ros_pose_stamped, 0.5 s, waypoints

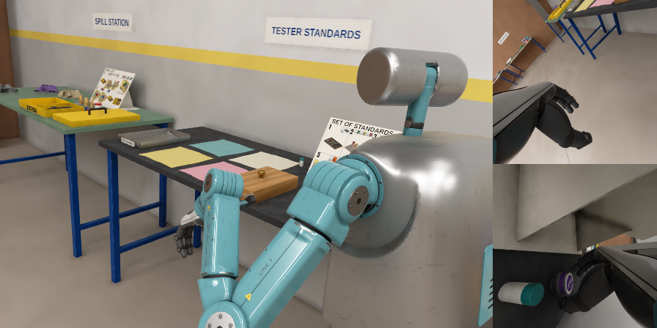R 521 -692 38, 47 -35 -81, 71 70 11, 57, tips 15 11 125, 21 83 125, 4 83 125. L 375 339 54, -11 0 -99, -98 -17 10, 54, tips 15 -12 124, 21 -81 125, 4 -81 126. Base. Camera -320 778 548, 74 -60 -30, -61 -79 8
right_pose: {position: {x: 0.5214, y: -0.6920, z: 0.0384}, orientation: {x: 0.382, y: 0.871, z: -0.071, w: 0.301}}
right_gripper: {position: 0.0574}
right_thumb: {thumb_x: 0.0150, thumb_y: 0.0106, thumb_z: 0.1245}
right_index: {index_x: 0.0211, index_y: 0.0829, index_z: 0.1252}
right_middle: {middle_x: 0.0038, middle_y: 0.0832, middle_z: 0.1250}
left_pose: {position: {x: 0.3747, y: 0.3387, z: 0.0538}, orientation: {x: 0.764, y: -0.644, z: -0.040, w: 0.035}}
left_gripper: {position: 0.0538}
left_thumb: {thumb_x: 0.0152, thumb_y: -0.0121, thumb_z: 0.1245}
left_index: {index_x: 0.0215, index_y: -0.0809, index_z: 0.1254}
left_middle: {middle_x: 0.0037, middle_y: -0.0809, middle_z: 0.1255}
base: {forward: 0.0000, left: 0.0000, turn_left: 0.000}

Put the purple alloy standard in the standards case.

right_pose: {position: {x: 0.5213, y: -0.6919, z: 0.0237}, orientation: {x: 0.385, y: 0.872, z: -0.069, w: 0.294}}
right_gripper: {position: 0.0578}
right_thumb: {thumb_x: 0.0148, thumb_y: 0.0104, thumb_z: 0.1243}
right_index: {index_x: 0.0211, index_y: 0.0825, index_z: 0.1252}
right_middle: {middle_x: 0.0038, middle_y: 0.0834, middle_z: 0.1250}
left_pose: {position: {x: 0.3747, y: 0.3387, z: 0.0539}, orientation: {x: 0.764, y: -0.644, z: -0.040, w: 0.035}}
left_gripper: {position: 0.0540}
left_thumb: {thumb_x: 0.0154, thumb_y: -0.0121, thumb_z: 0.1245}
left_index: {index_x: 0.0215, index_y: -0.0806, index_z: 0.1254}
left_middle: {middle_x: 0.0038, middle_y: -0.0808, middle_z: 0.1254}
base: {forward: 0.0005, left: -0.0003, turn_left: -0.001}
